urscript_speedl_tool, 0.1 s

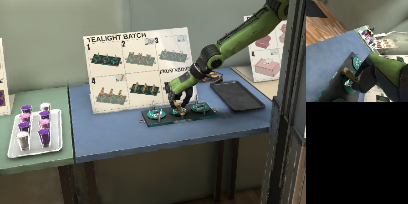R 77 605 1209, -9 96 28, -97 -2 -25, 9, tips 14 29 124, 16 63 125, 6 44 71, -10 40 64. Base. Camera 648, -1 44 90, 100 3 0

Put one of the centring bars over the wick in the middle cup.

speedl(in_tool([0.000, 0.000, 0.000, 0.00, 0.00, 0.00]), a=5)
rq_move(224)
set_thumb([0.000, 0.000, 0.000])
set_index([-0.009, 0.010, -0.003])
set_middle([0.000, 0.000, 0.000])
set_ring([0.000, 0.000, 0.000])
set_base([0.000, 0.000, 0.00])
